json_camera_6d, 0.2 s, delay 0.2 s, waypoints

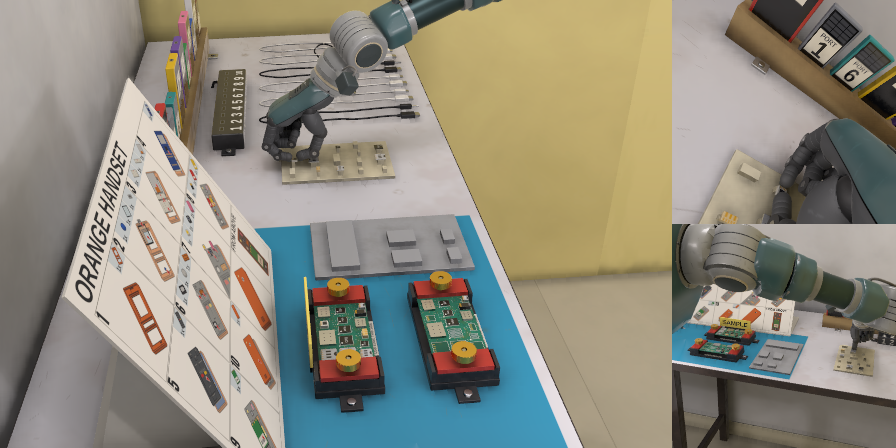R -69 -101 1281, 1 85 53, -100 1 0, 0, tips 18 35 106, 19 55 107, 7 43 72, -9 41 65, -21 39 58. Base. Camera 616, -2 -84 -54
{"arm": {"position": [-0.069, -0.101, 1.281], "rotation": [0.003, 0.532, -0.847, -1.000, 0.009, 0.002], "gripper": 0.000, "thumb": [0.018, 0.035, 0.106], "index": [0.019, 0.055, 0.107], "middle": [0.007, 0.043, 0.072], "ring": [-0.009, 0.041, 0.065], "little": [-0.021, 0.039, 0.058]}, "base": [0.000, 0.000, 0.000]}

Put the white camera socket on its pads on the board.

{"arm": {"position": [-0.069, -0.108, 1.276], "rotation": [0.012, 0.532, -0.847, -1.000, 0.013, -0.006], "gripper": 0.000, "thumb": [0.018, 0.036, 0.106], "index": [0.019, 0.055, 0.107], "middle": [0.007, 0.043, 0.072], "ring": [-0.009, 0.041, 0.064], "little": [-0.021, 0.039, 0.058]}, "base": [0.000, 0.000, 0.001]}
